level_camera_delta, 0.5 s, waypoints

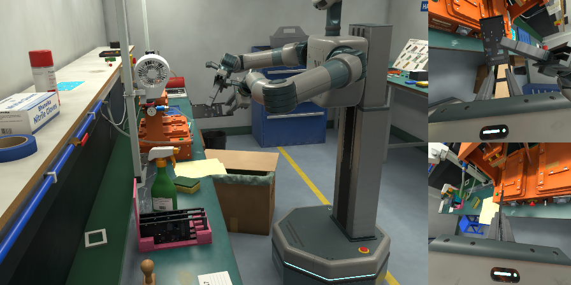R -39 427 1739, -40 67 -63, -10 65 75, 5. L 51 440 1723, -39 62 68, -8 -76 65, 32. Base. Camera 632, -1 33 94, 100 3 0

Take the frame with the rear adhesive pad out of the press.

R500500500499500500495 L500500500501500500510
